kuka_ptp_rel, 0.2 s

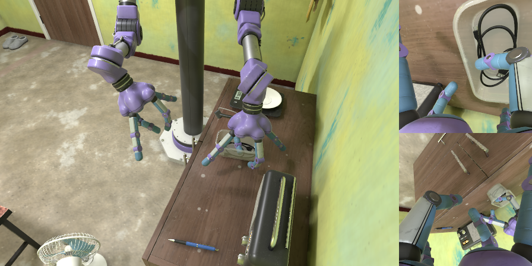R joints 38 3 70 72 -116 -24, 736 -151 110, 20 50 -84, 32 78 54, 25, tips 0 -22 179, 143 0 160, 0 22 179, -146 0 157. L joints 59 -9 26 19 -81 44, 840 126 39, 29 -5 -96, -93 -23 -27, 56, tips 0 38 168, 145 0 159, 0 -38 168, -146 0 157. Camera 1344 -76 720, -68 6 -73, 9 100 0

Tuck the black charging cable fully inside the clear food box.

R: GRIP(25.0)
L: PTP_REL {A1 0.19, A2 0.57, A3 -0.24, A4 0.31, A5 0.49, A6 -0.80}
L: GRIP(55.5)
